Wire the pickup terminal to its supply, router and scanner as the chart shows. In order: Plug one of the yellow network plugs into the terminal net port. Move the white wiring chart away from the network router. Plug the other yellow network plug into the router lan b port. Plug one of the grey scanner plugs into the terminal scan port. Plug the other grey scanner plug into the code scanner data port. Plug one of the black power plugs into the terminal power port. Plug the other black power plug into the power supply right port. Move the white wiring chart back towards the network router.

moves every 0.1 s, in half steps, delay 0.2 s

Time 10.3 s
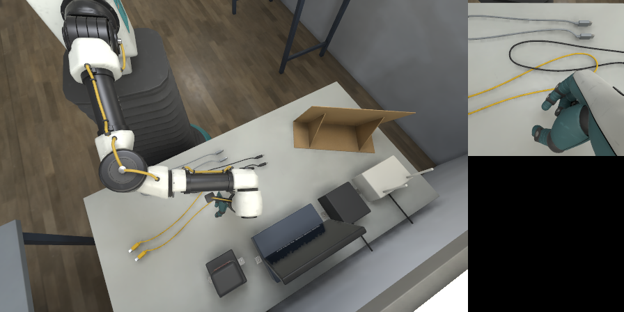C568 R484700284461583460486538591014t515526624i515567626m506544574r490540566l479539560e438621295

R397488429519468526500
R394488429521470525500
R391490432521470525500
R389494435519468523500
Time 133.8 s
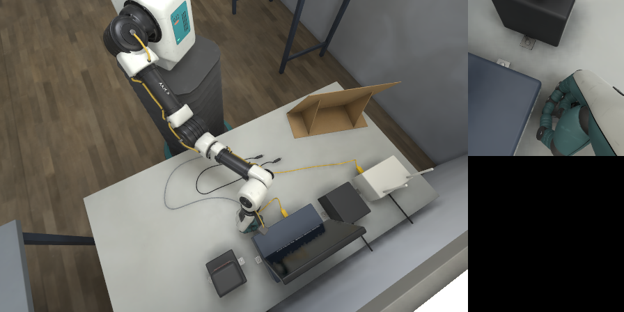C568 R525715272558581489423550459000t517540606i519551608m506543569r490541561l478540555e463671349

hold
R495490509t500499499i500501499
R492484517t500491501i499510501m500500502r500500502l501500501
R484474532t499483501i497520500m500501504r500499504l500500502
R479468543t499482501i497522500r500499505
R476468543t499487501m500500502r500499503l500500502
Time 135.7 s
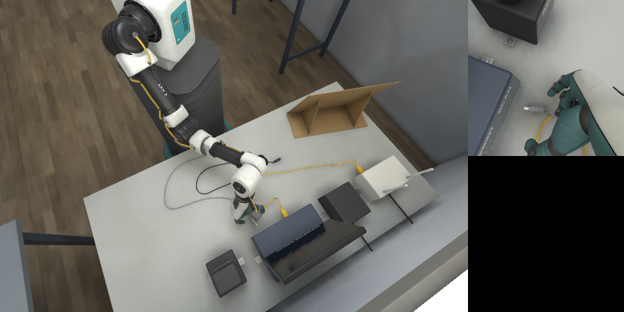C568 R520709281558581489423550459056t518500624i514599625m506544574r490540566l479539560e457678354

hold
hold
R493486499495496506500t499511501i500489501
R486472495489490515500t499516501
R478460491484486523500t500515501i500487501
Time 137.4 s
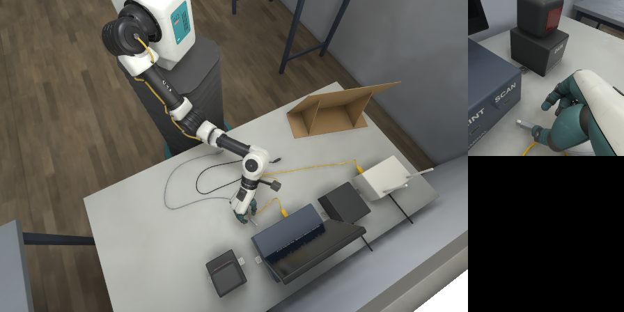C568 R516710281527589463430492429014t515526625i515566626m506544574r490540566l479539560e460683366

Rt499500500i500502500m500500501r500500501l500500501
Rt499499500m500500501r500500501
R503502497t499497501
R510516490
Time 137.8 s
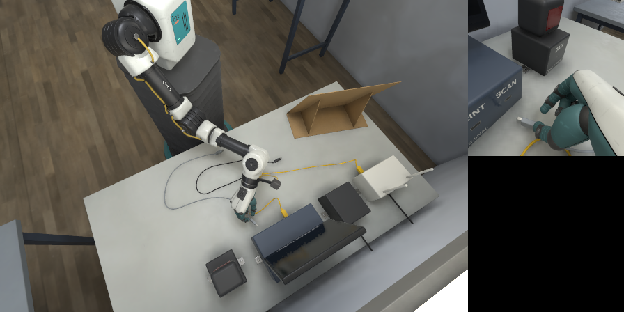C568 R517711281528588461430491429009t515530624i516563625m506544574r490540566l479539560e460684368

R512526487500500497500
R510530493
R504526498
R501518501
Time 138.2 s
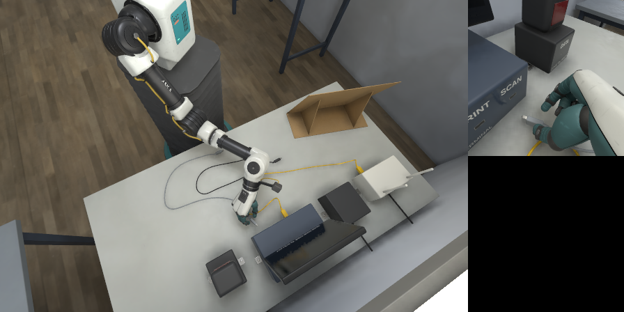C568 R519716279528588462430492429011t515529624i516565625m506544575r490540566l479539560e461683366

R500512503
hold
hold
Rt500499500
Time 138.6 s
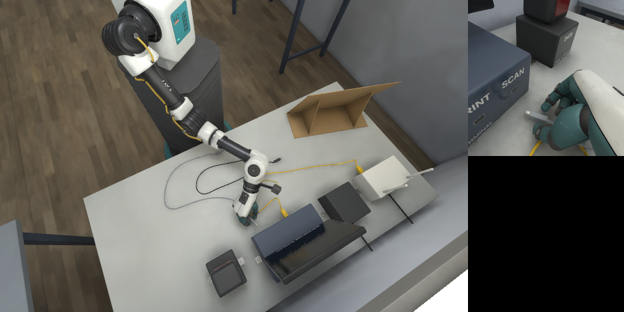C568 R519719279529588461430492429010t515529624i516565625m506544575r490540566l479539560e461683366

Rt500505500i500497500
hold
Ri500497500
Rt499505500i500496500
hold
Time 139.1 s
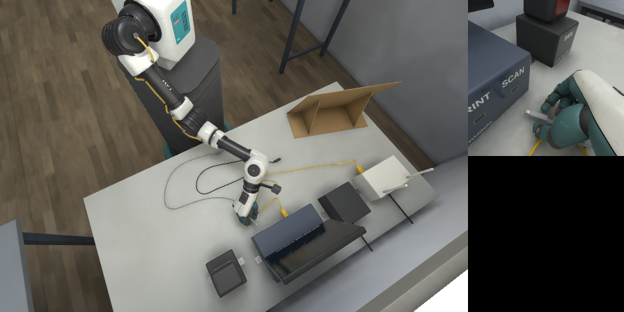C568 R519719279529588462430492429006t516533624i516562625m506544575r490540566l479539560e461683366

Rt499505500i500496500
Rt499505500i501496501
Rt499505499i501496500
Rt499504499i501497499m500500499r500500499l500500499
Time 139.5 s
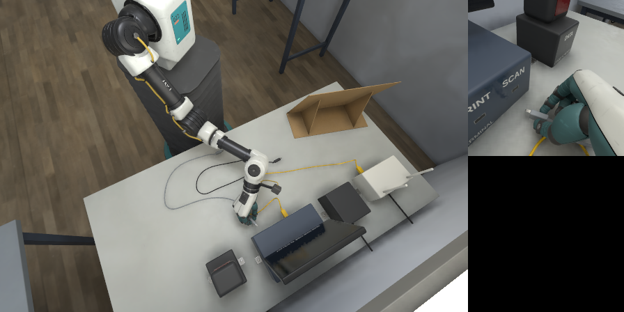C568 R519719279529588462430492429000t516536625i516559625m506544575r490540566l479539560e461683366

Rt499507497i501494497m500500497r500500498l500500498
Rt499511496i501491496r500500497l501500497
Rm500500497r500500497
Ri501490497m500500497r500500497l501501497
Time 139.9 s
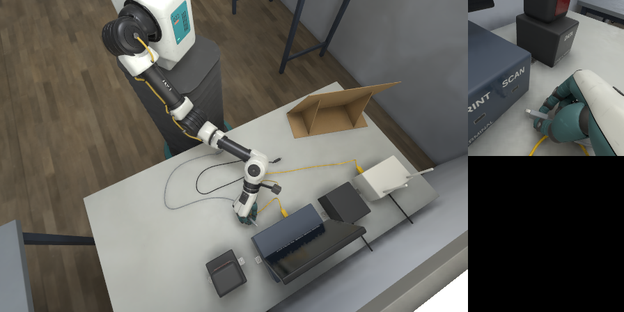C568 R519719279529588461430492429000t517537625i516558626m506544573r490540566l478539559e461683366

Rm500500497r500500497
Rm500500497r500500497l500500498
Rm500500497r500500497l500500498
hold
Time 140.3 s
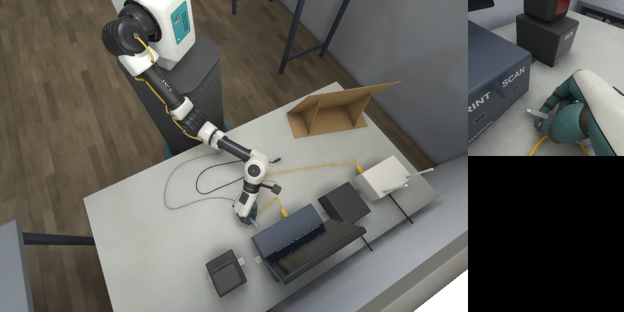C568 R519719279529588462430492429000t517538624i516557625m506544570r491540562l479540556e461683366

R497494503t500512496i502488496m500500497r500501497l500501498
R497472503t500516494i503484494m500500497l500501498
R494448503503502497500t500515495i502486495m500500497r499501498
R483432506514506491500t500510497i501491497m500500497r499501499l500501498
R469438510525510485500t501508498i501493498
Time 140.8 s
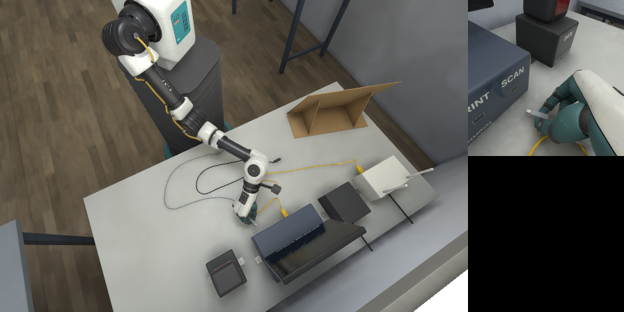C568 R519717279529588462430492429000t516538624i516557625m507544565r491541557l479541552e461683366

R462450511532510478500i501493497r500502499
R465464511533508473500t501510497i502491497
R471470511532506472500t501511496i502489496
R476474508530506471500t501513495i502487495m500501500
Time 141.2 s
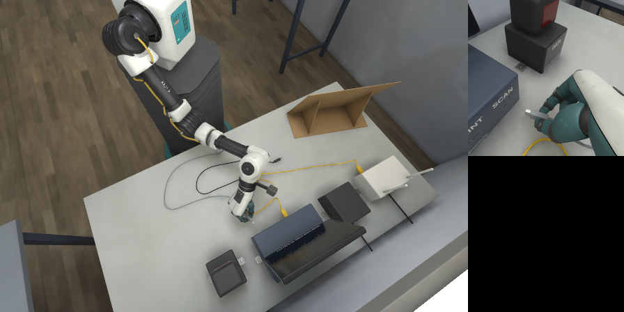C568 R514707281537589474426511434000t516538625i516557625m507544563r490542556l478542551e456683361

R483478506527506468500t501514495i502485495
R489482503526506467500t501512496i502487495
R494486503524504465500t501511497i502489496
R500488500523506464500t501512496i502487495
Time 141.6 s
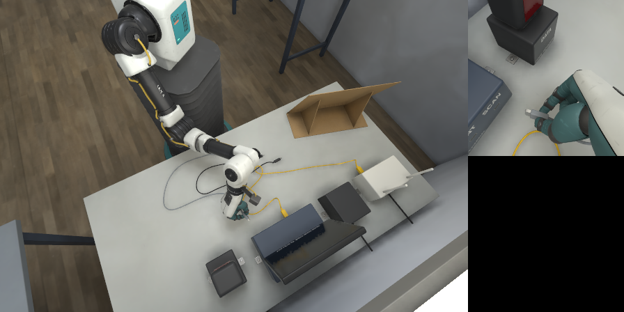C568 R511703282551585487428535440000t516538624i516557625m507545562r490543556l478542551e450683356

R503494500524506462500t502515495i503486495
R506496500524506462500t502516494i503484494
R506498500523506464500t502517493i503484493
R508500500523506464500i502483493
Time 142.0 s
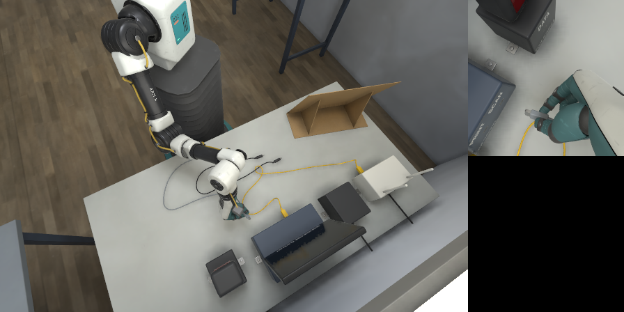C568 R511701282570572497437559450000t516538625i516557625m507545562r490543556l478542551e439682348

R508504500523508464500t502516494
R509508503523508464500
R507514504523508464500
R506518505523508464500
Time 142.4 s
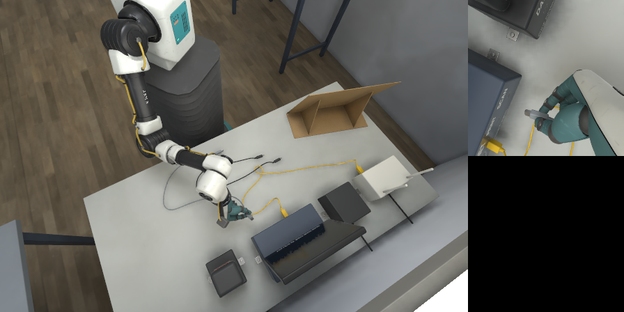C568 R514701282586551503453581465000t516539624i516557625m507545562r490543556l478542551e425679342

R502524507523510464500
R500528508523510467500
R499528507520510472500
R499524507515508478500t502514495i502486495
